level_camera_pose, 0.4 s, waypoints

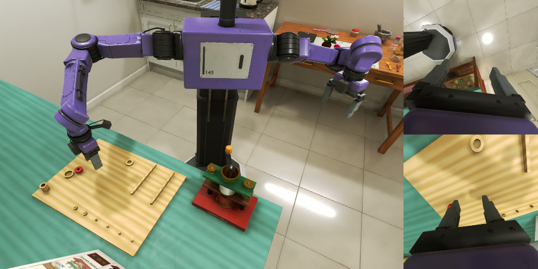R -384 658 540, 0 100 0, 75 0 -66, 52. L 510 502 685, 0 100 0, 50 0 -87, 94. Base. Camera 1553, 1 69 72, 100 -2 0
R404665385500600500575500434052 L628625421500600500550500413094 B500500500

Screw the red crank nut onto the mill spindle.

R382673389500600500566500425052
